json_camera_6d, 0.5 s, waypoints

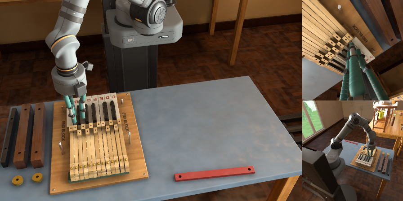R -258 52 1079, -3 73 69, -98 11 -17, 23. Base. Camera 840, 0 -74 -67
{"arm": {"position": [-0.258, 0.052, 1.079], "rotation": [0.197, 0.679, -0.707, -0.980, 0.113, -0.165], "gripper": 0.023}, "base": [0.000, 0.000, 0.000]}

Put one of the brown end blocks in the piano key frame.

{"arm": {"position": [-0.310, 0.038, 1.058], "rotation": [0.197, 0.670, -0.716, -0.980, 0.121, -0.156], "gripper": 0.053}, "base": [0.000, 0.000, 0.000]}
